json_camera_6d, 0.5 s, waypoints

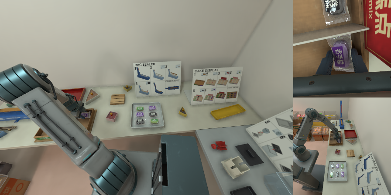R -475 132 825, -1 52 86, -3 -86 52, 37. Base. Head -86 46. Camera 723, 0 -70 -72
{"arm": {"position": [-0.475, 0.132, 0.825], "rotation": [-1.000, 0.016, -0.025, -0.027, -0.856, 0.516], "gripper": 0.037}, "base": [0.000, 0.000, 0.000], "head": [-1.498, 0.800]}

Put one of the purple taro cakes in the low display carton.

{"arm": {"position": [-0.476, 0.139, 0.839], "rotation": [-1.000, 0.016, -0.026, -0.027, -0.857, 0.515], "gripper": 0.036}, "base": [0.000, 0.000, 0.000], "head": [-1.498, 0.800]}
